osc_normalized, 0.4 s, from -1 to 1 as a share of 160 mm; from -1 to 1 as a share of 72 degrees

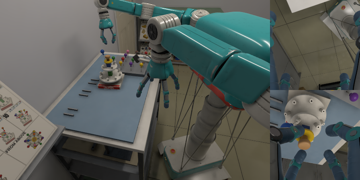R 549 -403 1117, -4 21 -98, -66 73 18, 45, tips 0 -29 123, 29 0 123, 0 29 123, -29 0 123. L 430 128 1126, 0 0 -100, 0 -100 0, 126, tips 0 73 123, 73 0 123, 0 -73 123, -73 0 123. Base. Camera 593 505 1473, -16 -75 -64, -97 24 -4

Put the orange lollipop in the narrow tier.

[-0.507, -0.026, -0.016, -0.044, -0.030, 0.211, 0.28, 0.000, 0.000, 0.000, 0.000, 0.000, 0.000, 0.000, 0.000, 0.000, 0.000, 0.000, 0.000, -0.001, 0.000, -0.002, 0.000, 0.000, 0.000, -1.00, 0.000, 0.000, 0.000, 0.000, 0.000, 0.000, 0.000, 0.000, 0.000, 0.000, 0.000, 0.000, 0.000, 0.000, 0.000]
